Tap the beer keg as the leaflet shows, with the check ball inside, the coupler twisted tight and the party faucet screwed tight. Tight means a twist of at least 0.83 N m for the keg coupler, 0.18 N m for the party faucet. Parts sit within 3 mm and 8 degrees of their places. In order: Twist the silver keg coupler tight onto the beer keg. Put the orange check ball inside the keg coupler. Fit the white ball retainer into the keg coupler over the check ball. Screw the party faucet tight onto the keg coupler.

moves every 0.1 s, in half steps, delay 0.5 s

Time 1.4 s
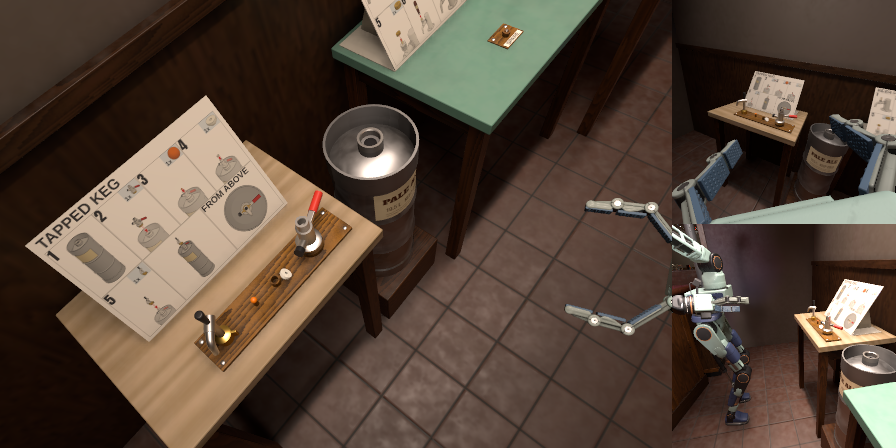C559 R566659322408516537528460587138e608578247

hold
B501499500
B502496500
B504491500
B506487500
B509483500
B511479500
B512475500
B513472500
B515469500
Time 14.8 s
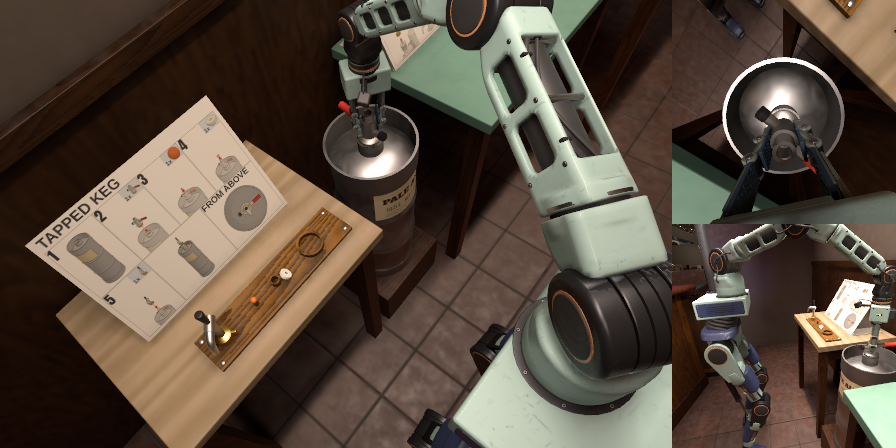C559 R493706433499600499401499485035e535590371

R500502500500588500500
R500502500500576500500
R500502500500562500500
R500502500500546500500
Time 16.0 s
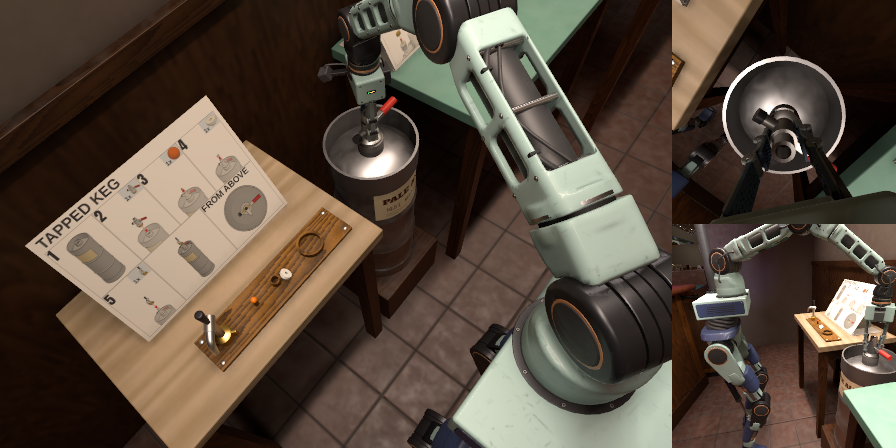C559 R494706433500600499477501597036e525588367

hold
hold
hold
hold
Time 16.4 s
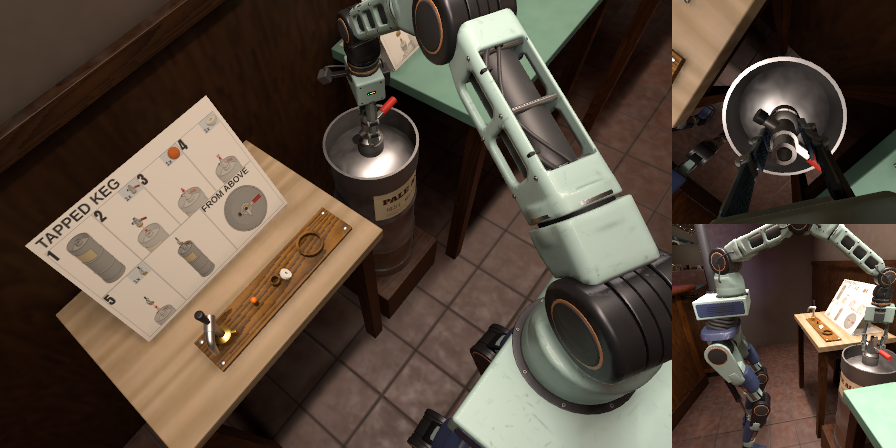C559 R493707432500600499474501597055e525589367

R502474501
R500448500
R499422497
R495412488500500500468
R485422459500504500500
R474448426498508499500
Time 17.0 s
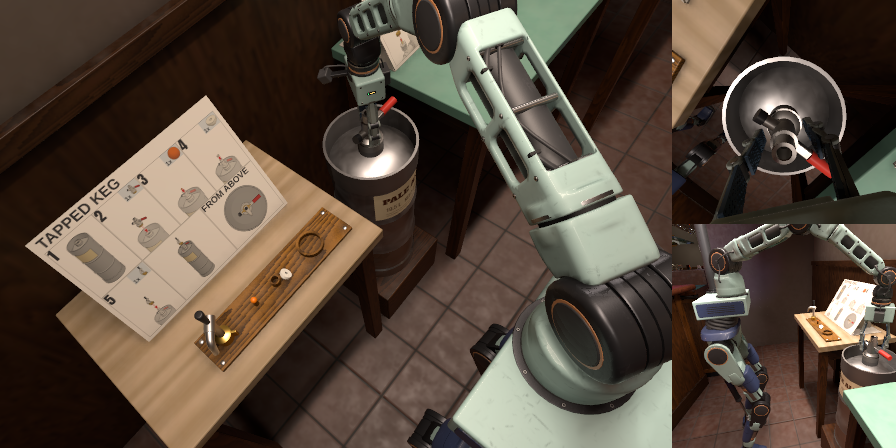C559 R493707433500600499475501597066e525588367

R465472410498510499500e489436452
R463490406499512502500
R462502403498514503500
R460506399498514508500
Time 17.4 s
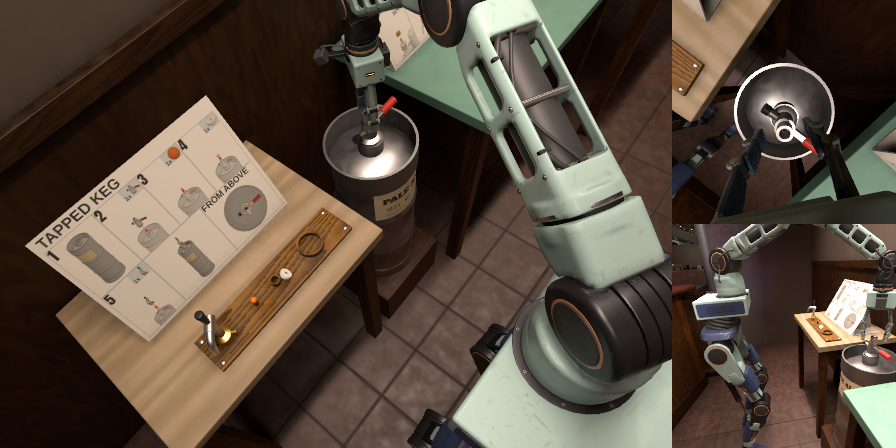C559 R493692432500600500475500597065e526578363

R459510401497512517500
R461514405495512527500
R462516408497514533500
R459518408497512536500
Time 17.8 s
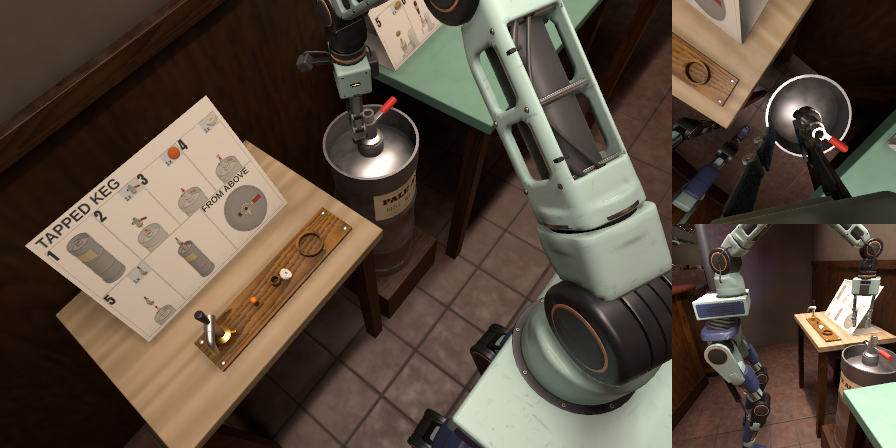C559 R487684413499600500482500598034e524563352

R458520410497512536500
R458524410497512536500
R459524413499512537500
R459524413501510538500
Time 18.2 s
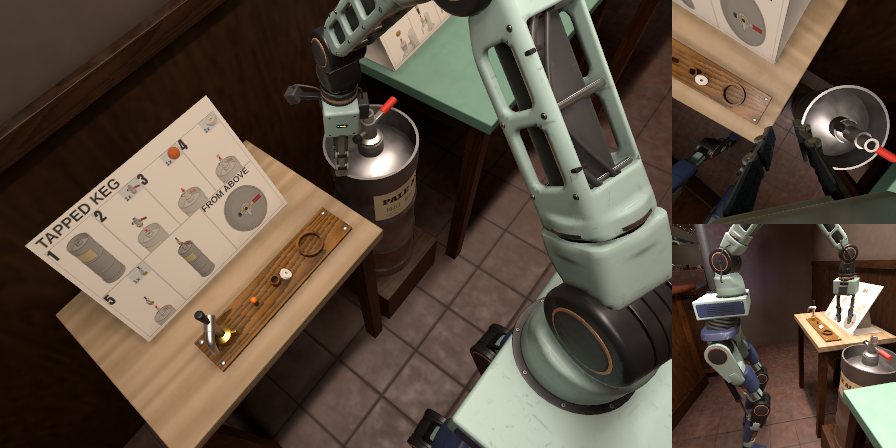C559 R478687392487599499492500600034e525554344

R457524412503506539500e594600593
R451524410502504540500
R445524409501502542500
R444526413502500540500
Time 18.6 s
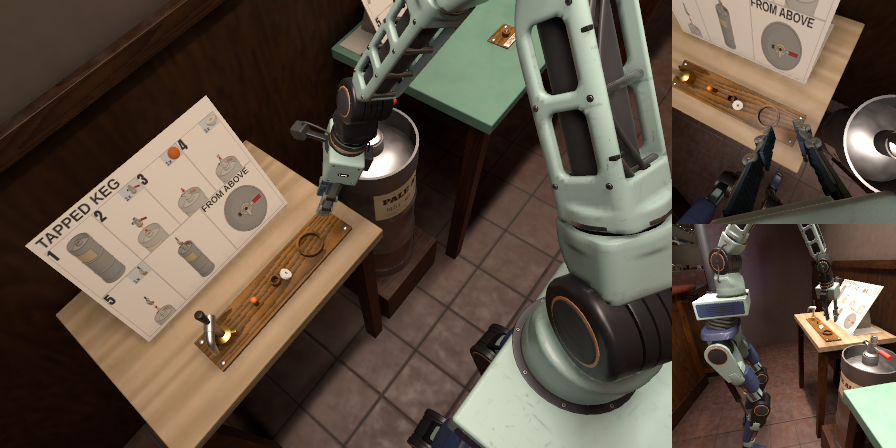C559 R469691372462593501502500600034e536552347

R447528422503500534500
R448528432503500527500
R454526452500500519500
R464522471
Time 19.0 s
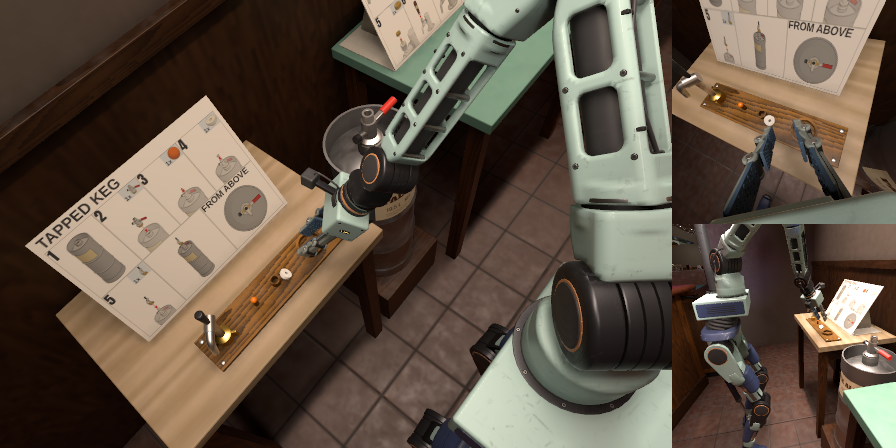C559 R460697352440579505508499600034e553571365

R479514485
hold
hold
hold
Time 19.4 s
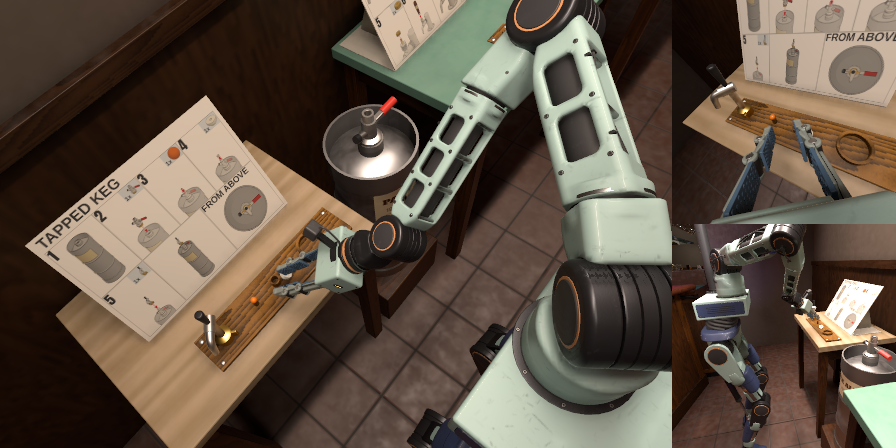C559 R449703335422562507508500600034e555606376

R477508503
R457516505502500501500
R454520503
R467518501
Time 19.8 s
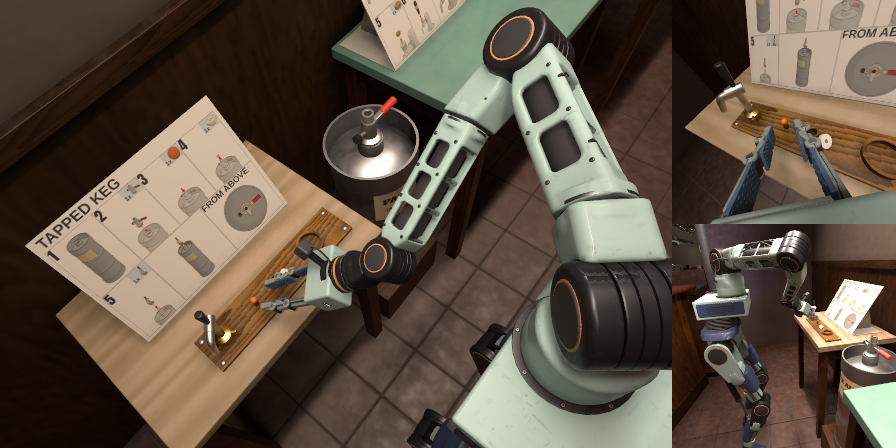C559 R444706331420560506508500600034e551614377

R476516502e473512495
R481514500
R490508501
R497502501
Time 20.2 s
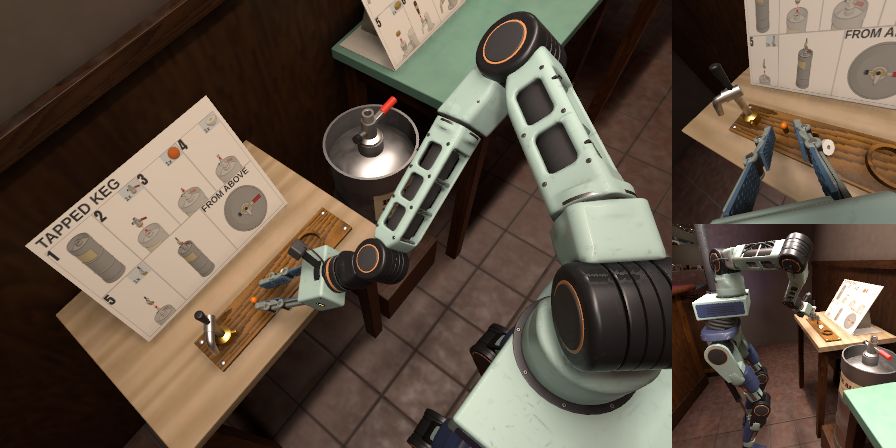C559 R439708331420559507508500600034e547616377

hold
R500500500500500500476
R500500500
hold
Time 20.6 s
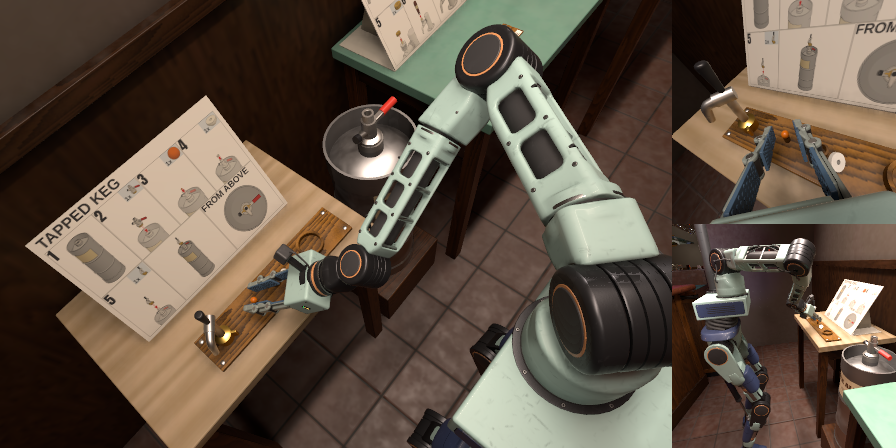C559 R433712332420559507508500600034e541619376

hold
hold
hold
R500498500
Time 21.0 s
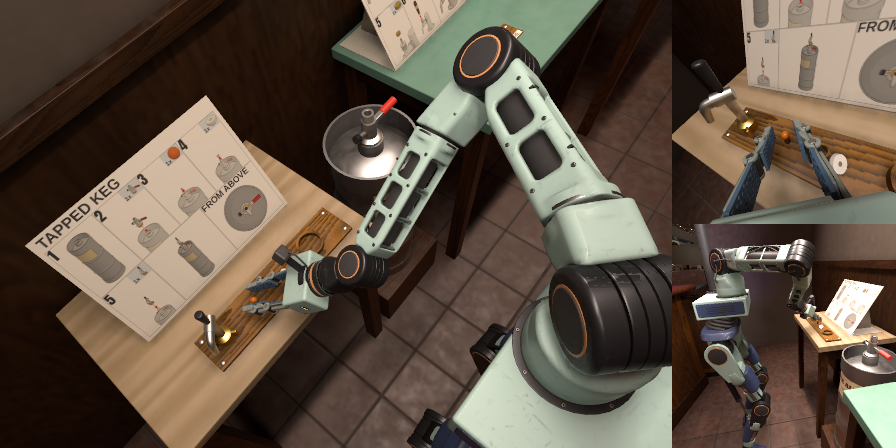C559 R433712331420559507508500600030e541620376

R500488500
R500474500
R500466500
R500466500
R500478500
hold
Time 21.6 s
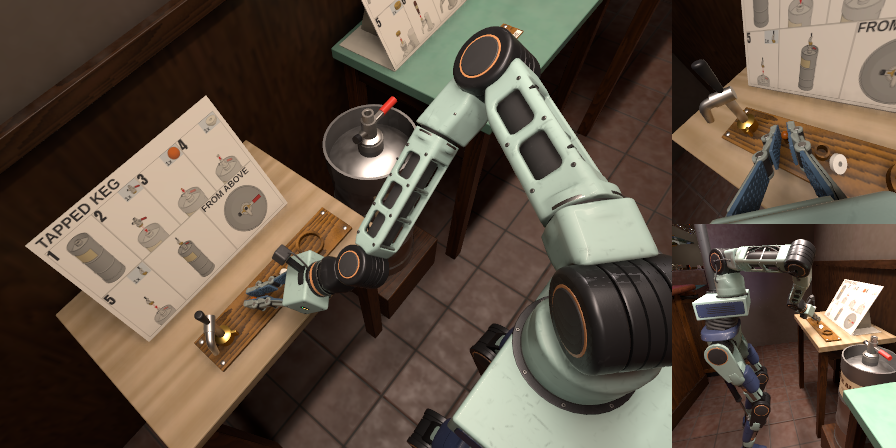C559 R433712331420559507508500600013e541619376

hold
hold
R515490518
R531480537500504500500
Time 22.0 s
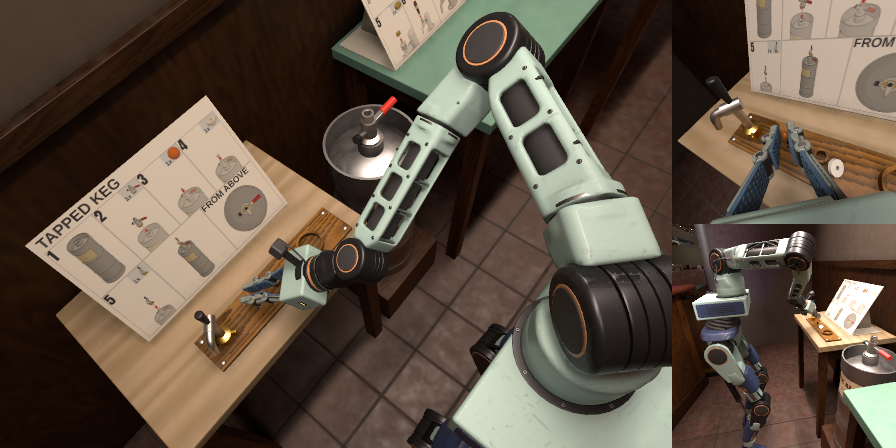C559 R433705332420559507508500600013e541613376

R550474557499510502500
R559476570499514502500
R565478578502520501500
R567480579502524501500e572472492
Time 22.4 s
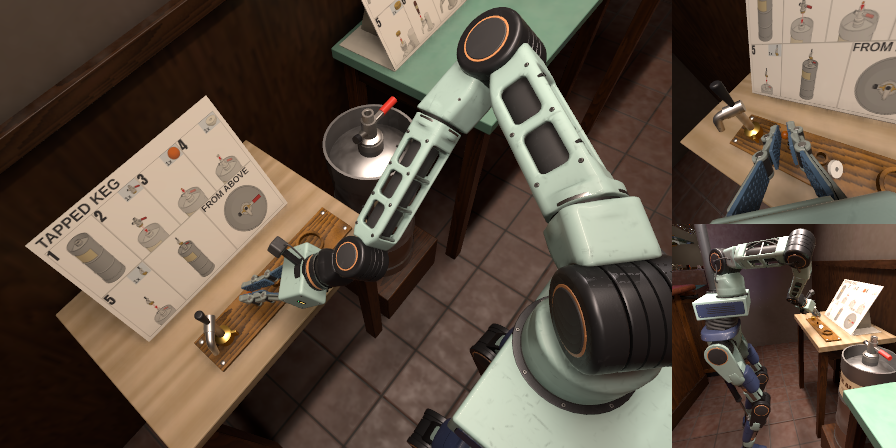C559 R433704332420559507508500600013e541612376

R568482582502526501500e570474488
R567482584499526502500
R568482582499526502500
R568482582502528501500
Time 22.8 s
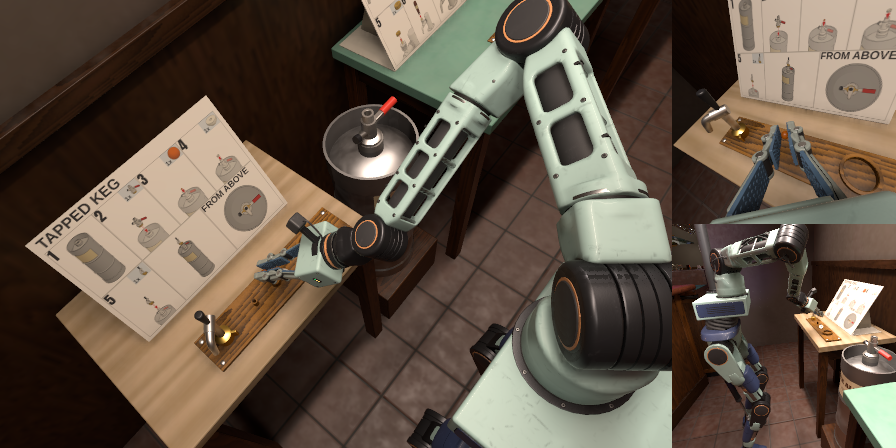C559 R442699343420559512515500599013e556607377

R568484585502528501500
R567484584502526501500
R567484584502526501500
R565484583502526501500
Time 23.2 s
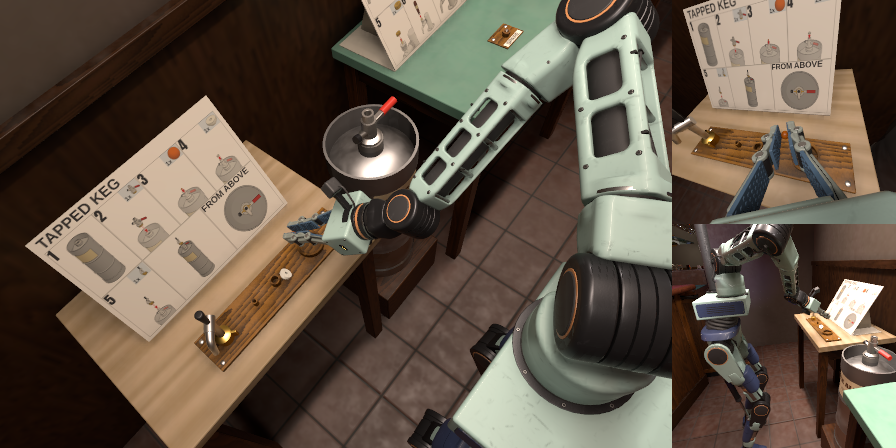C559 R457695361423558527533500595013e573601374

R568484585502526501500e539474474
R568484585502526501500
R565486583502526501500
R564486584500526500500
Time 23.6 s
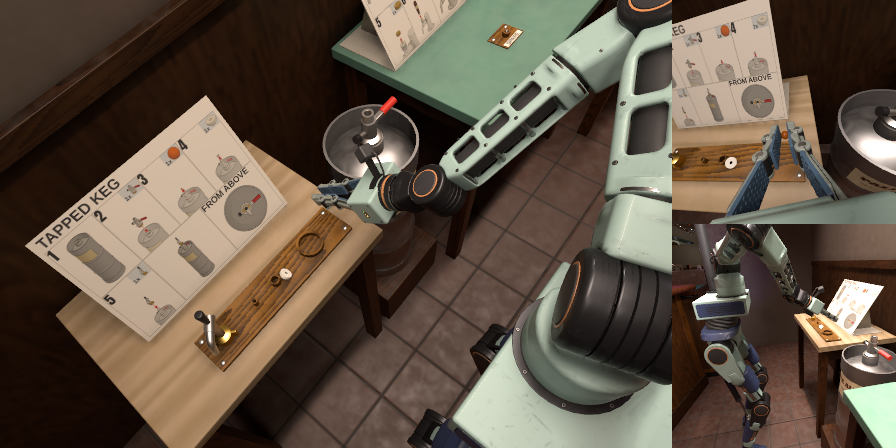C559 R472691379429557542551500586013e587597369

R560486582500522500500
R552488573502516501500
R539492560502510501500
R525496548
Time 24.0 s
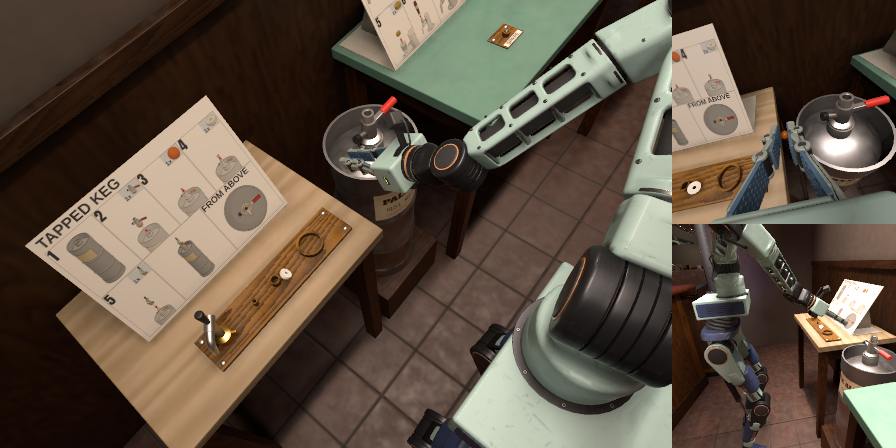C559 R486688397438556555566500575013e597592363

R511498525
R502500508
hold
hold
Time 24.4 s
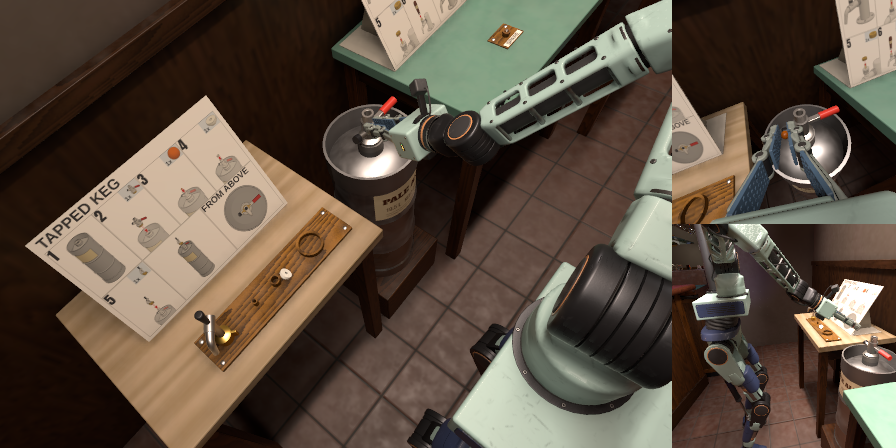C559 R499685415447556564577500564013e602589359

hold
hold
R499500497
hold
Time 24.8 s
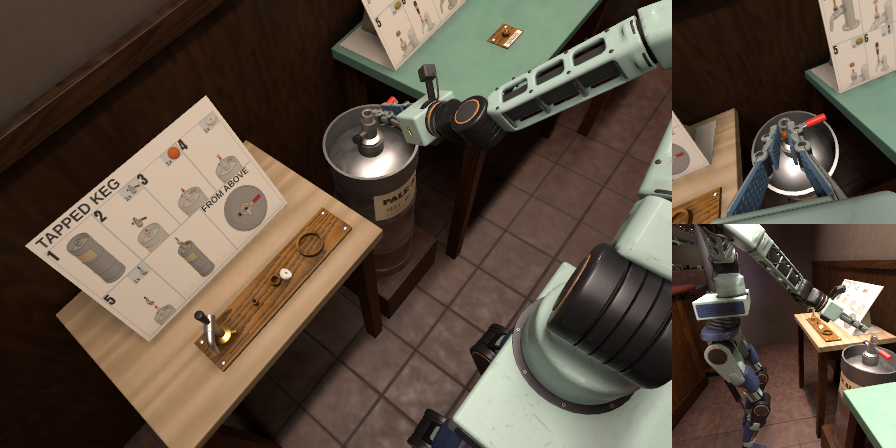C559 R502684421448555565578500562013e603588358

hold
hold
R486500515
R474502531
R468510539498502499500
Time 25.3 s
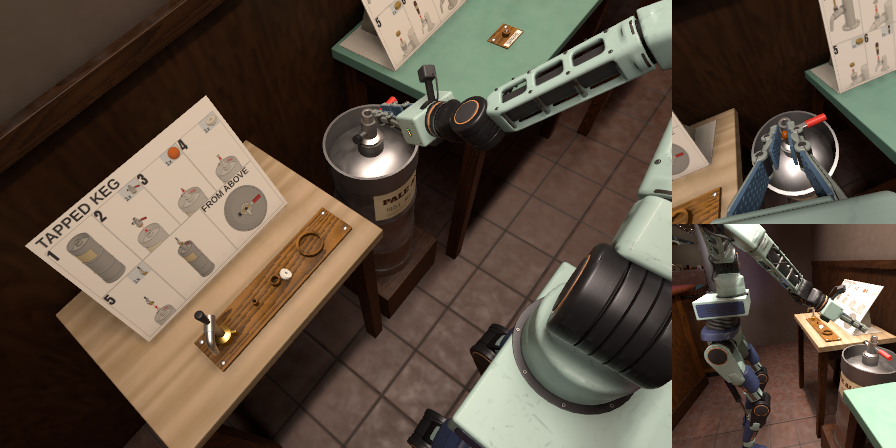C559 R502685421448555565578500562013e603589358

R470514538
R479518527
R489520514
R497518505
R499514502500500500510
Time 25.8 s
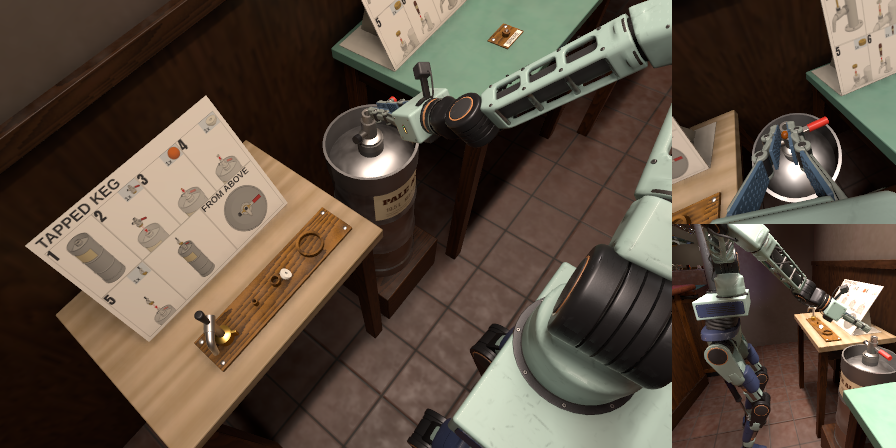C559 R500685424448555565578500562013e600589360

R500508500
hold
hold
hold
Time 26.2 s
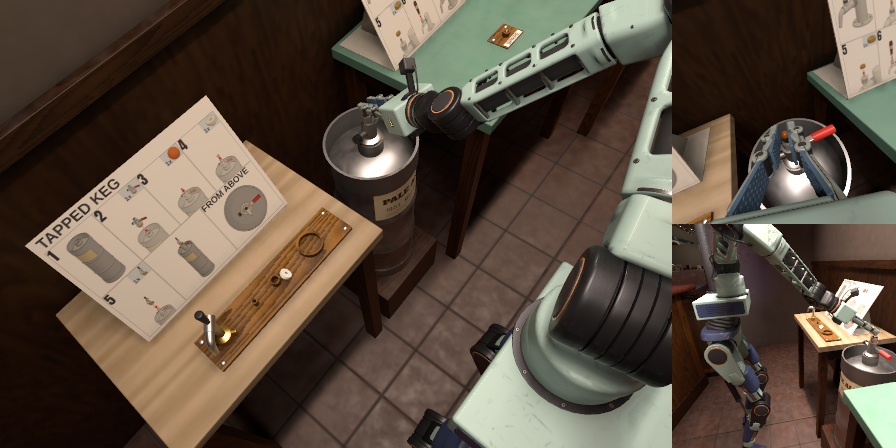C559 R495688431449556565579500562013e595593365

hold
hold
hold
hold
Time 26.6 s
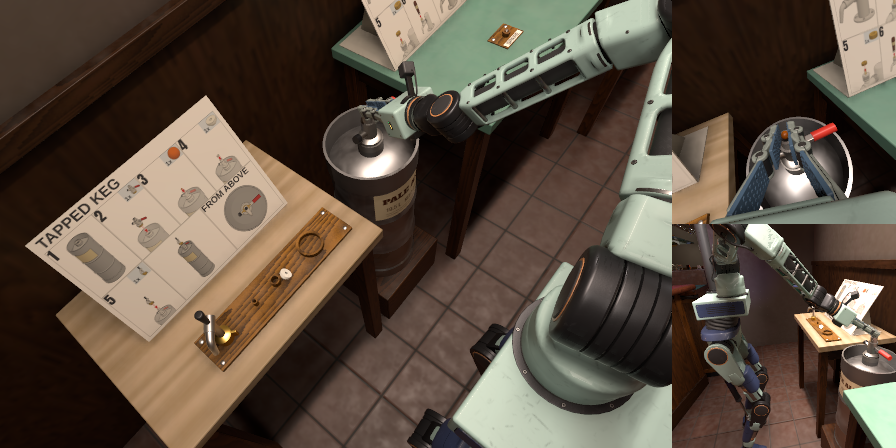C559 R495690431449556565579500562013e595595365

hold
R495484485500498500517
R486472469500494500500
R478480447500482500500
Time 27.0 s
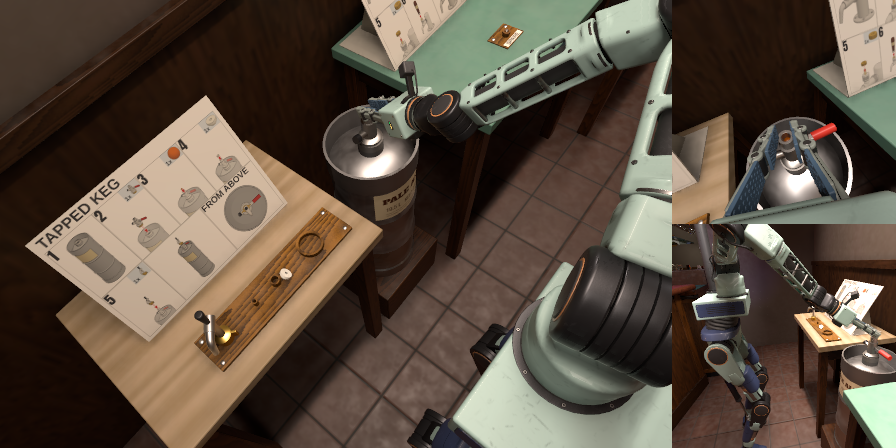C559 R495690431449556565579500562023e595594365

R469500430500470500500
R469508430500464500500
R472512434500462500500
R472516437500462500500
R472518437500460500500
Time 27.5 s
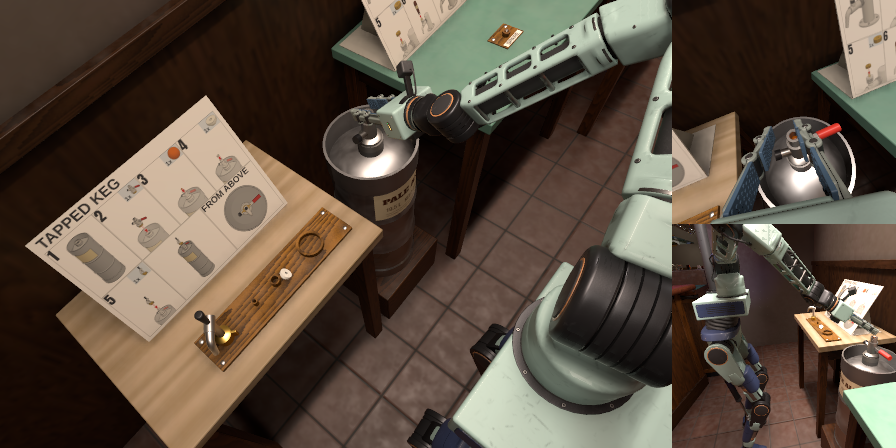C559 R492687426446556563576500565040e595591364

R472518437498460499500
R474518438498460499500
R472520437500460500500
R473520440500462500500
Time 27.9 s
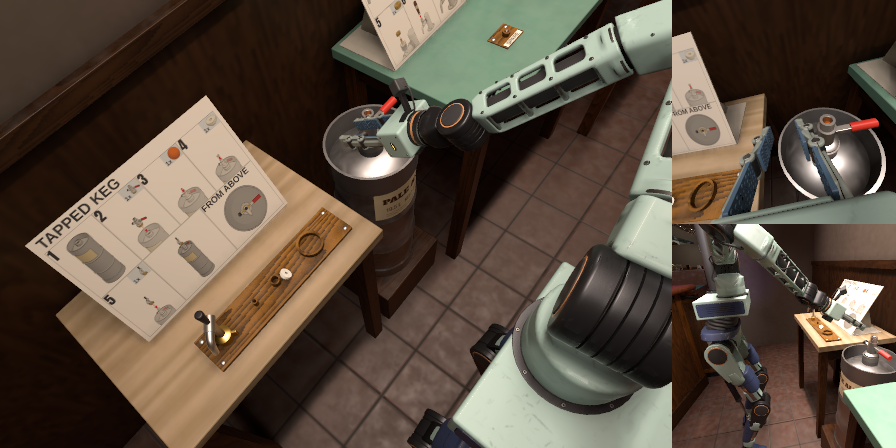C559 R486689411432556547557500582040e600594362

R471520439500462500500
R470520438501460498500
R471522439499460497500
R473522440498460499500e482536515
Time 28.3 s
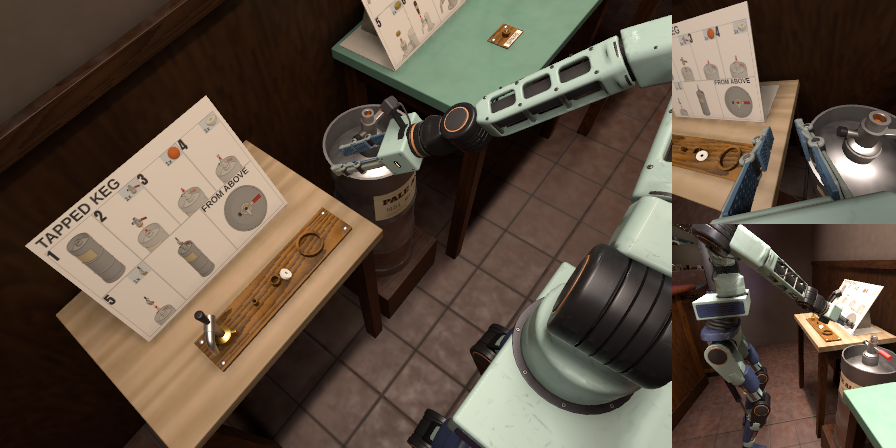C559 R480693397421557525530500596040e603600362

R473522440500460500500e476544516
R472522441500462500500
R468524441498462499500
R469524442499464497500
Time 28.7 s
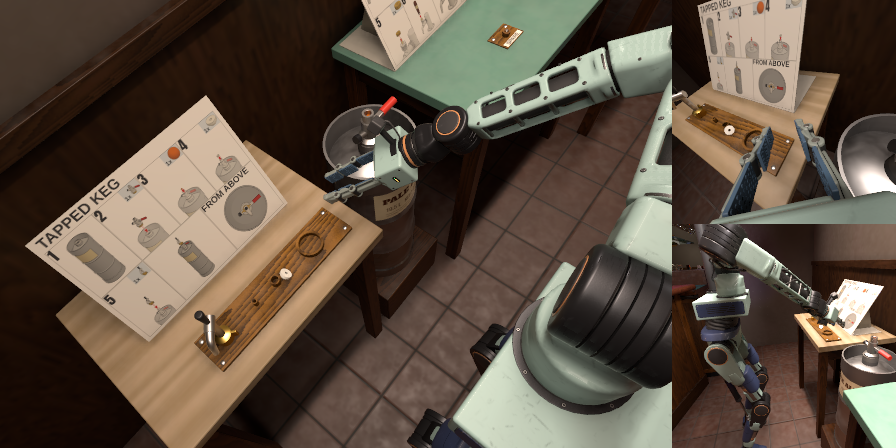C559 R474697383418557501501499600040e602607364

R468526441501464498500
R464528439500468500500
R465524449500478500500e451528515
R470520461
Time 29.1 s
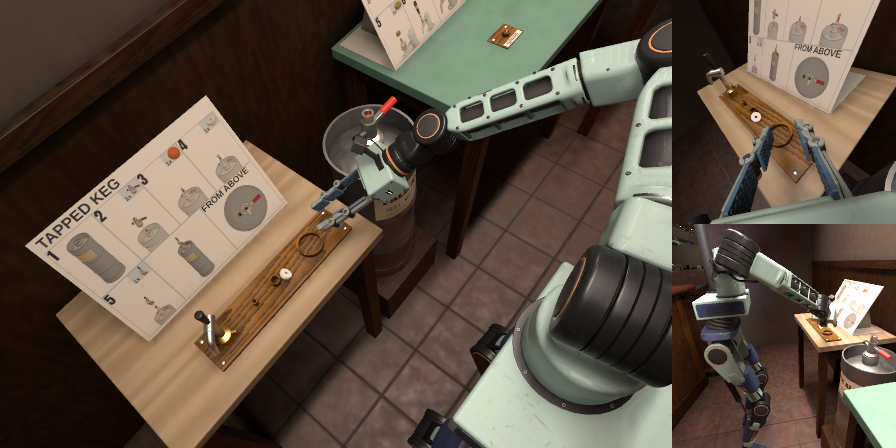C559 R468702370421557476471500596040e597615367

R483510481500498500500
R494504494
hold
hold
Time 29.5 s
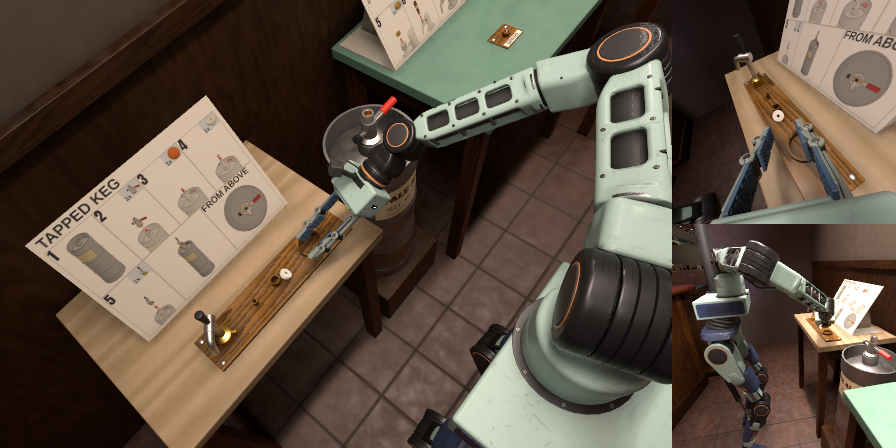C559 R461708357430558457448500585040e585621372

R481506489501496498500
R463512480503490499500
R459516478501490498500
R470516484501492498500
R479516485
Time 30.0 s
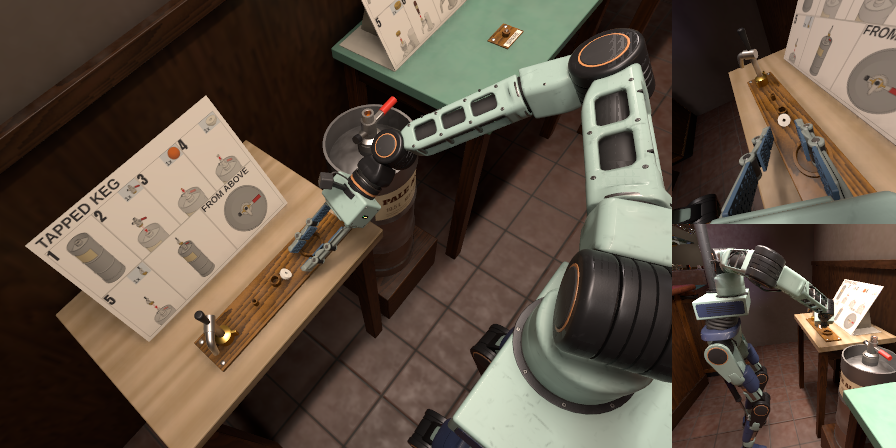C559 R457710354431558456446500584040e580624374

R486514489500498500500
R492508493
hold
hold
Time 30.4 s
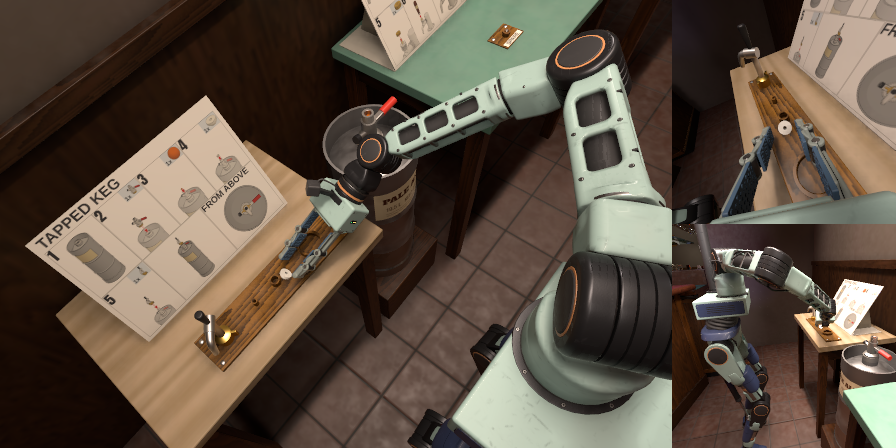C559 R451712350434559453441500581040e572625375

R501500503502500501482
hold
R500500500
hold
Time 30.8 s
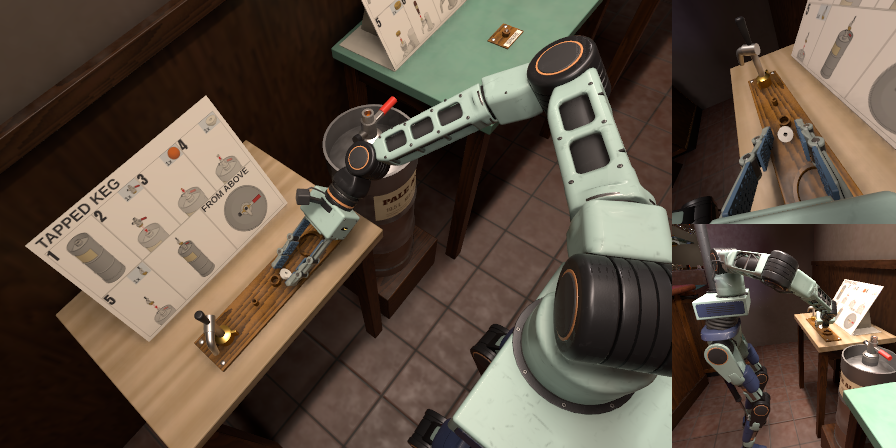C559 R448715348436559451439500579040e567627376

R500498500
R500484500
R500470500e506480501
R500460500e506474501
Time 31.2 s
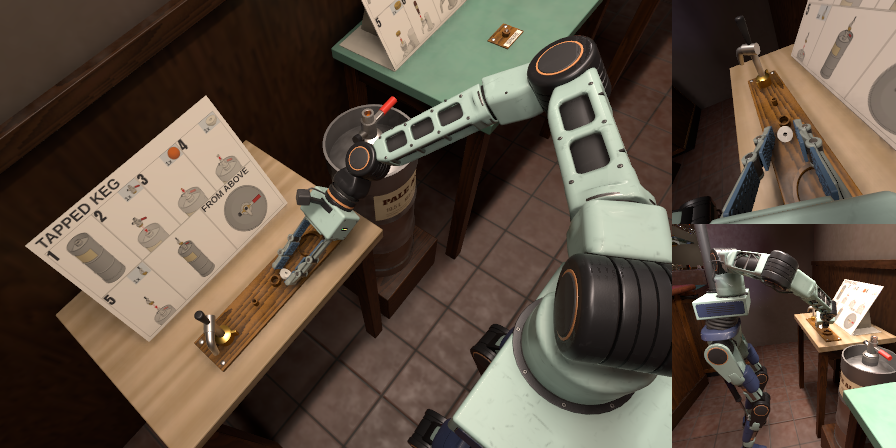C559 R448715348435559451439499579030e567627376

R501460498e509474501
R500474500
hold
hold
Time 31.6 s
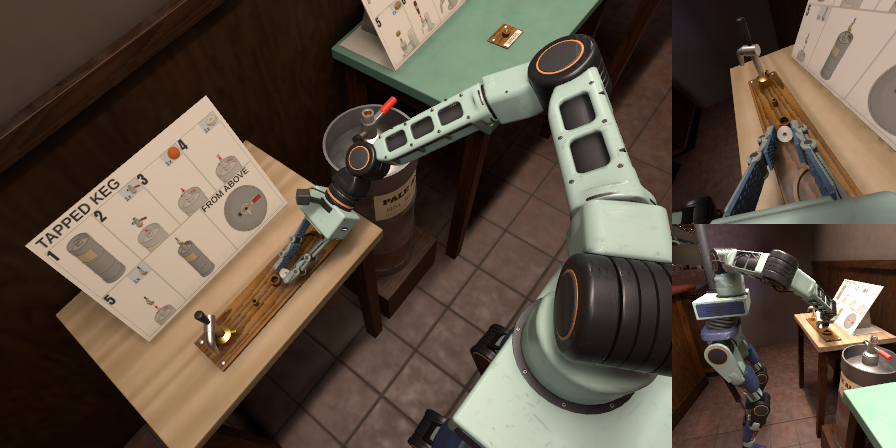C559 R448714348435559451439499579025e568626376

hold
R508482514501500498500
R520462533502500497500
R536454556505502491500
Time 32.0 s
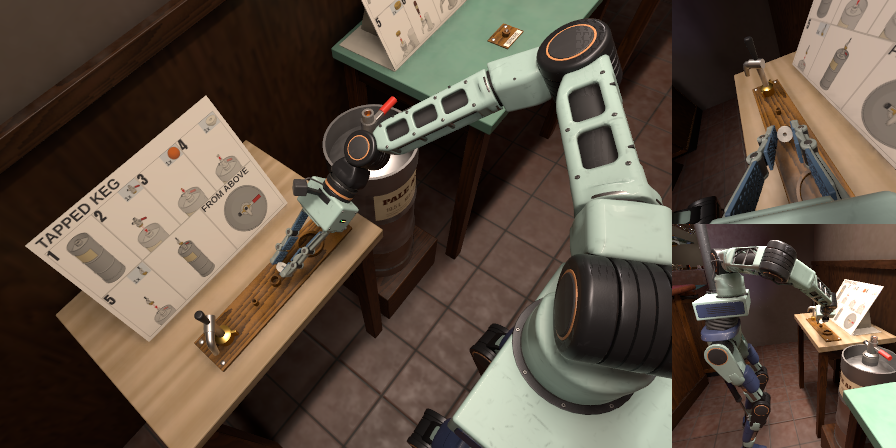C559 R448706348436559452439499580025e569620376

R547458574508504486500e521428492
R552462585511506481500e513422489
R556466589513508478500e504414486
R556470589514508476500e498420485
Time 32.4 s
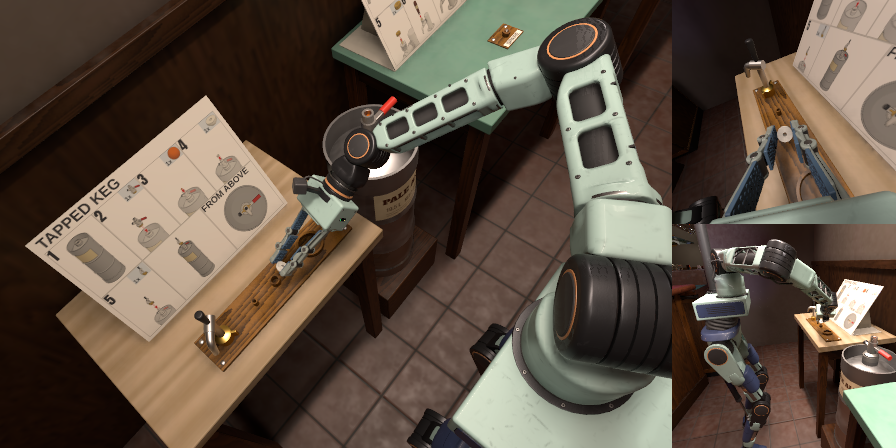C559 R449705349436559452439499580025e570619376

R557472592515508474500e493432484
R555476591514508476500
R558476595514508476500
R556478594513508475500
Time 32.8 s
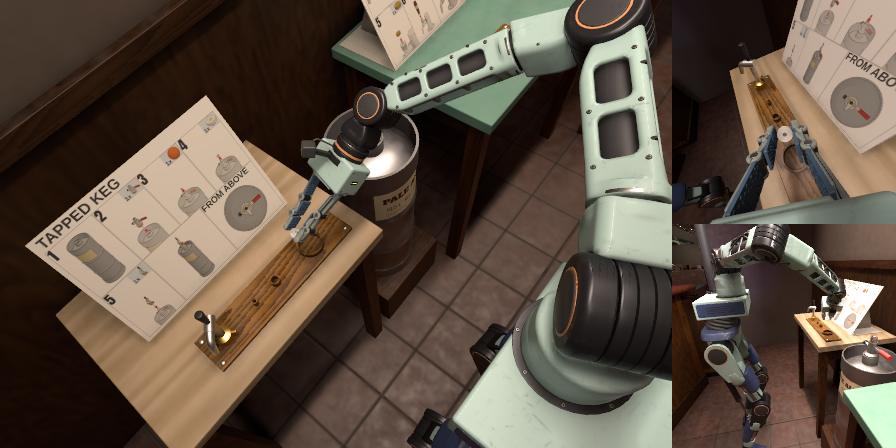C559 R458695364440568458442500581025e574604374

R557480596514508473500e471462490
R556484594514508473500e471474494
R556484594513508475500e467482497
R557486596513510475500e463490499
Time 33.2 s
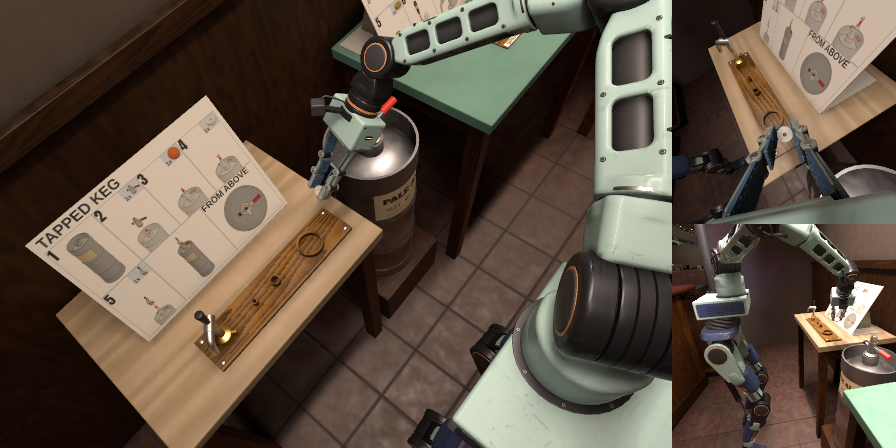C559 R470689384451582469447501585025e573589371

R553490594513510475500e462502505
R550494592511506478500
R545502585509504482500
R529514564504504489500
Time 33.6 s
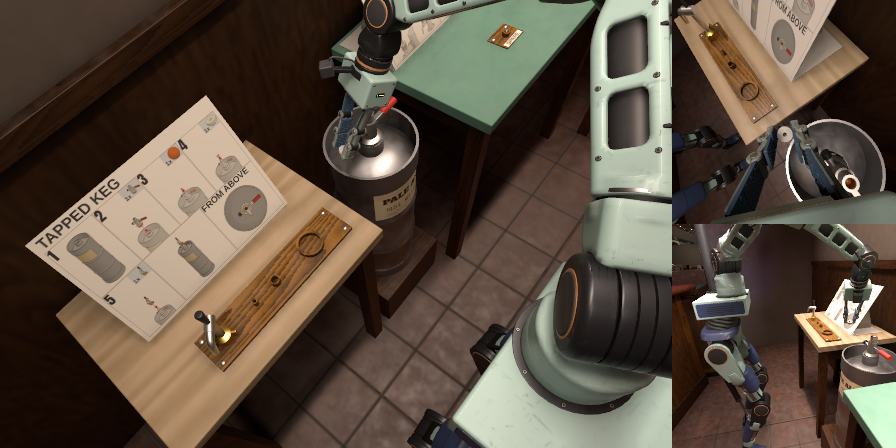C559 R483684405466592480453502588025e568581369

R513522540503502495500
R504518521
hold
R500500500
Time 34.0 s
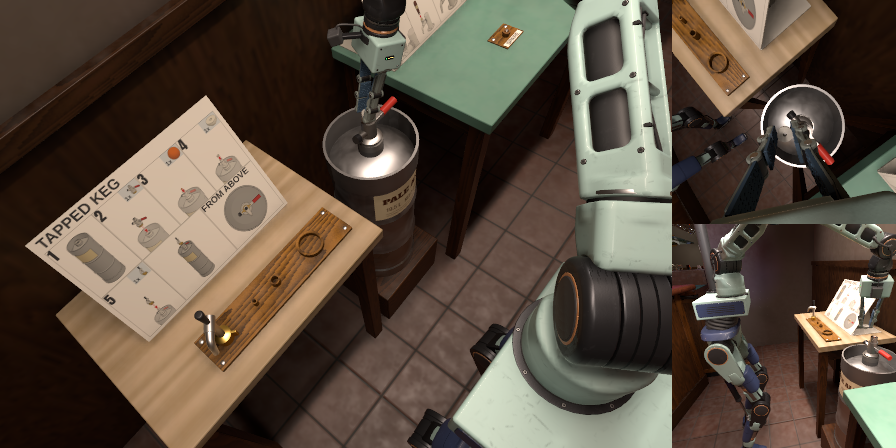C559 R495681425481598489459502591025e560582370

R500500500
R497502498
R481504489502500501500
R467508481503500502500
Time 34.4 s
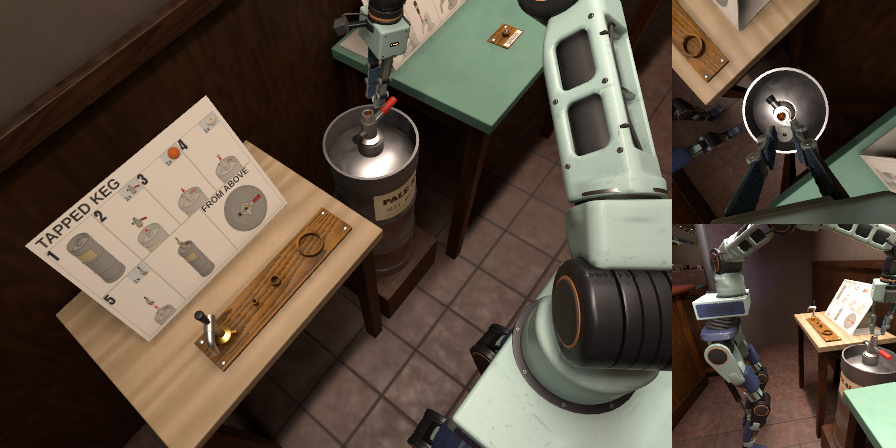C559 R499684435486599491460503592025e555588372

R471514485
R484520493e499510502
R493522496
R498518499500500500510
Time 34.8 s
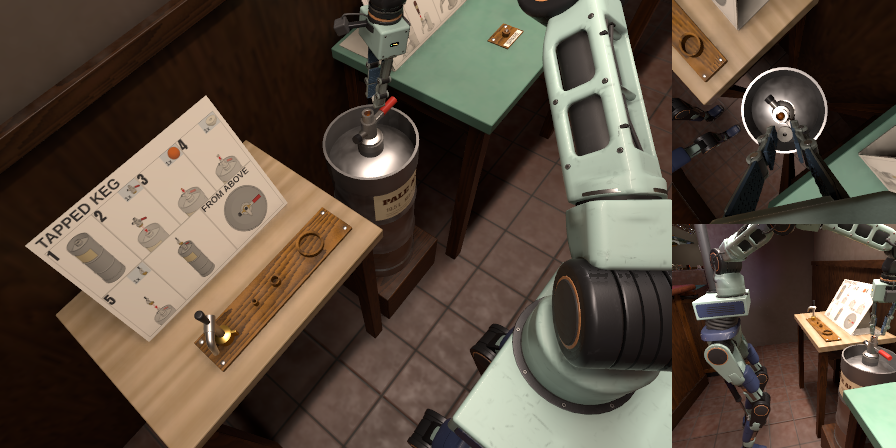C559 R499684435486599492460502592025e555588372

R500510500500500500509
hold
hold
hold
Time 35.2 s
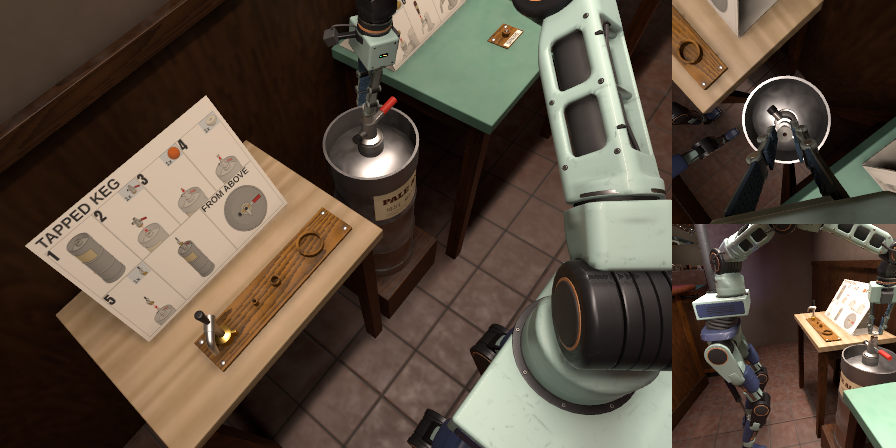C559 R493687432486599493460500592025e554587372

hold
R493482489500500500522
R485464475500498500500
R469460451502494501500
